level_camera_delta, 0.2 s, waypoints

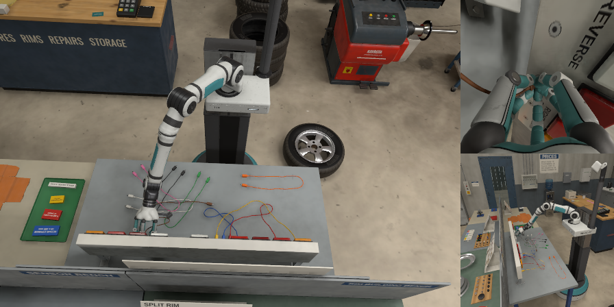R -338 1395 437, -13 54 -83, -65 -68 -34, 3, tips 0 -15 146, 6 -7 141, 4 3 140, -5 8 143, -14 4 144. Base. Camera 2393, 3 84 54, 100 -4 0

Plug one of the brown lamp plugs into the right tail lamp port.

R500500492498500501512t500525483i477512480m486483482r516477478l532497477 B500500500
